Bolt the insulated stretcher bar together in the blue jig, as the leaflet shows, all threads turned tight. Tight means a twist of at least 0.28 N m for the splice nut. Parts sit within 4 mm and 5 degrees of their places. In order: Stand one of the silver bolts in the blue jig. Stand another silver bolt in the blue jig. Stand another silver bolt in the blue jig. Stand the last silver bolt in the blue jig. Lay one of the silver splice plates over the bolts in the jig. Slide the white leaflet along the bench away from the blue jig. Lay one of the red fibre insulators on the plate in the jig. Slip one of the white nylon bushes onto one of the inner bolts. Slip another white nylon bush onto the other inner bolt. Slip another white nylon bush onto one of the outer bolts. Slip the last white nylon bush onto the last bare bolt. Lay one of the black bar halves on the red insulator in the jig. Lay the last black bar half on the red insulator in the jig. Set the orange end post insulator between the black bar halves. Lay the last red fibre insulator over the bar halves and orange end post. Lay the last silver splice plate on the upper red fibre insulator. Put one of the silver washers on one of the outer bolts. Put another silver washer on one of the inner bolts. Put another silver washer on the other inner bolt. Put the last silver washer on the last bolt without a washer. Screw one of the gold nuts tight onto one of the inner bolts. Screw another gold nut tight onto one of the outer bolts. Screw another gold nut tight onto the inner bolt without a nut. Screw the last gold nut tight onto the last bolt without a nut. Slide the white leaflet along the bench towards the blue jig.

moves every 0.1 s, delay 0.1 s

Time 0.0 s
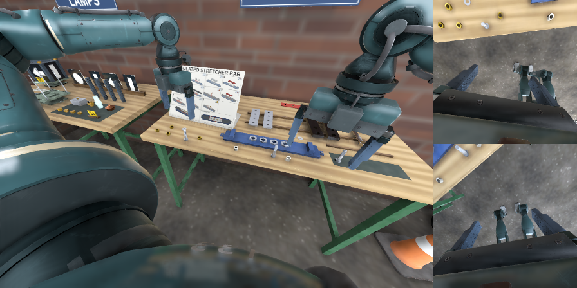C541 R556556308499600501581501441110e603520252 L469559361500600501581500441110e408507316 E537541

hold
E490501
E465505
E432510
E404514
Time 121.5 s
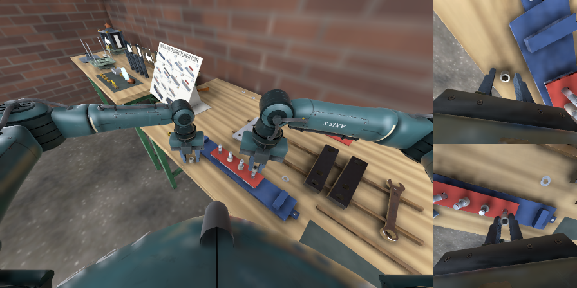C546 R530596315499600501596501472018e604547297 L475614338500600500600500507040e410545304 E500546

R500500500 L500500500500500500461
hold
hold
hold
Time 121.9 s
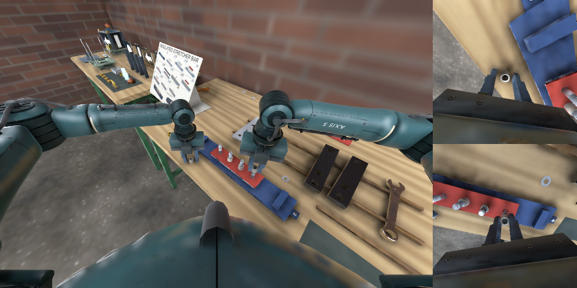C546 R530596315499600501596501472018e604547297 L475614338500600500600500507025e410545304 E500546

hold
hold
hold
hold
R500508500
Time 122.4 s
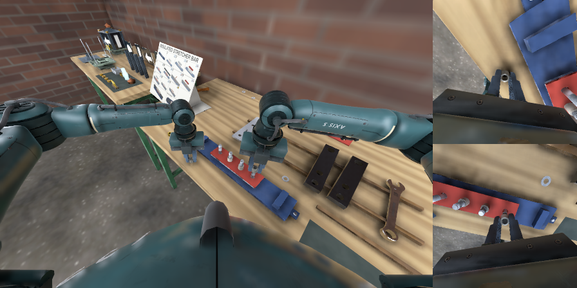C546 R530596315499600501596501472018e604547297 L475614338500600500600500507018e410545304 E500546

R500515500
R500518500
R500518500
R500513500
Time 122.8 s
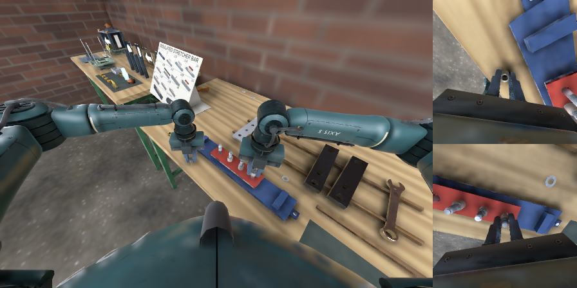C546 R530603315499600501596501472018e604550297 L475614338500600500600500507018e410545304 E500546

R500507500
R500503500
R500501500500500500512
hold
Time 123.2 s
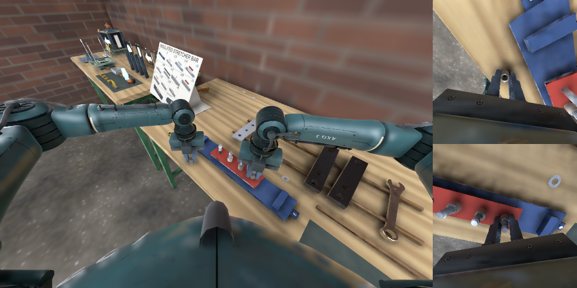C546 R530605315499600501596501472024e604551297 L475614338500600500600500507018e410545304 E500546

hold
hold
R500500500
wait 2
R500487500 L501488500
R500473500500500500539 L503475500
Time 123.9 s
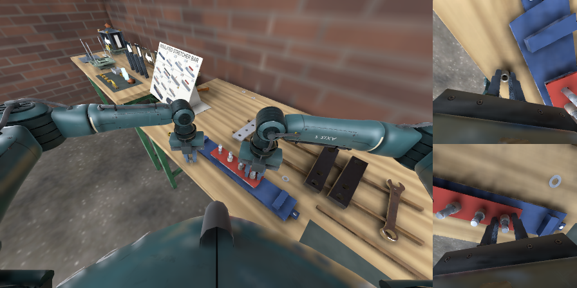C546 R530604315499600500596501472030e604550297 L475613338500600500600500507018e410544304 E500546

R501464500 L510468499e506482504
R504462499 L519467499
R518468500500503500500 L530469499
R534480500500507500500 L538474498
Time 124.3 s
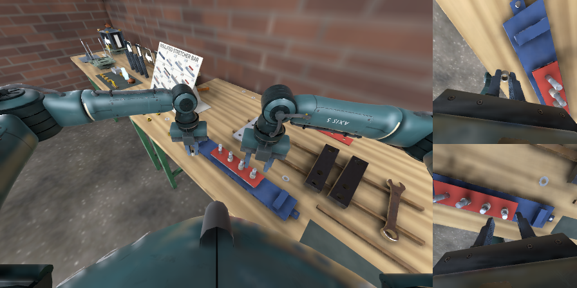C546 R533587315499600501596501471060e607543296 L483597338500600500600500507018e416537307 E500546

R546494499499509500500e535493468 L543479497
R552502499499510500500 L543484497
R553506500500511500500 L534491498
R553507500500511499500 L523498499
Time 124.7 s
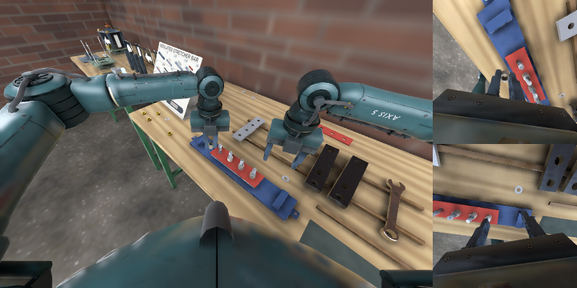C546 R552586315499600501591502459069e622542280 L499591337500600500600500507018e430534311 E500546

R553506499500510499500 L511501500
R554506499500510500500 L504501500
R553506500500510500500
R553506500500511499500
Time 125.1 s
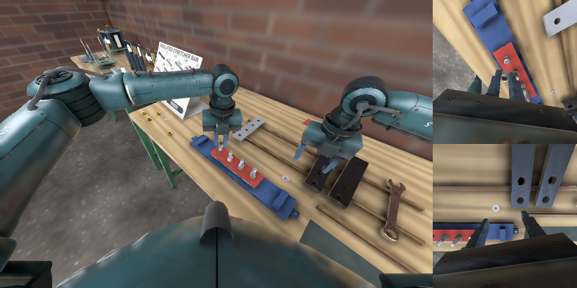C546 R578590315499600501582502443069e631541261 L503591337500600500600500507018e433535312 E500546

R553506500500511499500
R553507500500510500500
R552508500500510500500
R547509499500510500500
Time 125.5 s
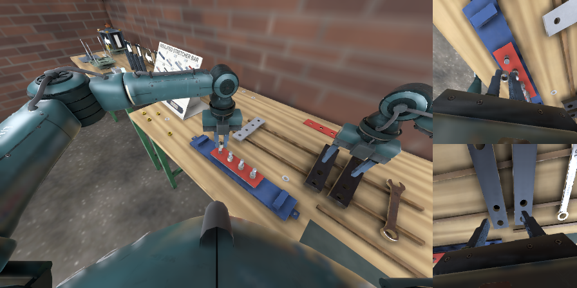C546 R599592315499600501574502432069e635540247 L503591337500600500600500507018e433535312 E500546

R537511499500508499500
R524513500500505499500
R511509500
hold
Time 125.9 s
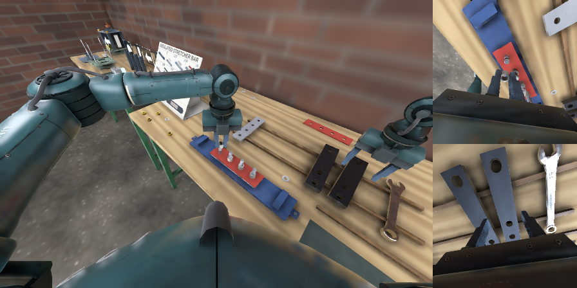C546 R613597315499600501566501425069e635540243 L503591337500600500600500507018e433535312 E500546

R500500500
hold
hold
L499503508
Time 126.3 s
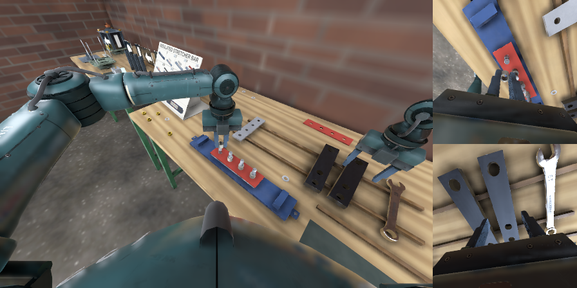C546 R613597315500600501566501425069e635540243 L503591337500600500600500507018e433535312 E500546

R500501500 L499506515
R500508501 L499506514
R500516501 L500504509e502499500
R500521501 L500503504501500500500
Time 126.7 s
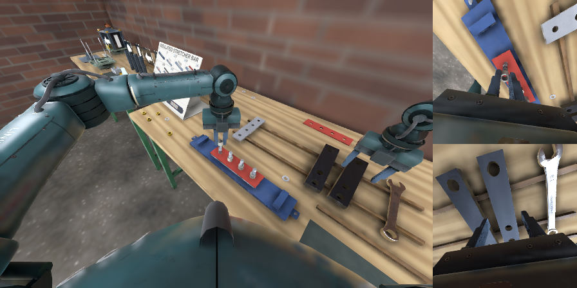C546 R613601315500600501566501425069e635540243 L503593342500600500600500507018e435536312 E500546

R500523500 L500504501
R500521500 L500506500
R500516500 L500505500
R500509500 L500505500
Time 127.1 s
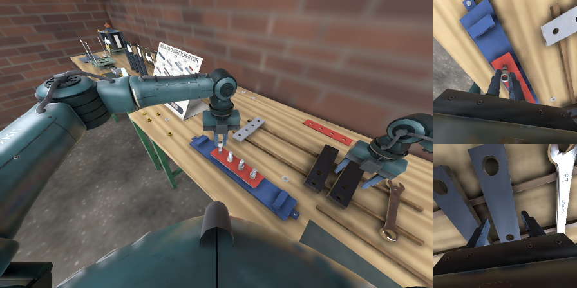C546 R613610316500600501566501425069e635541244 L503595342500600501600500507018e435537312 E500546

L500505500
hold
hold
R500500500500500501460
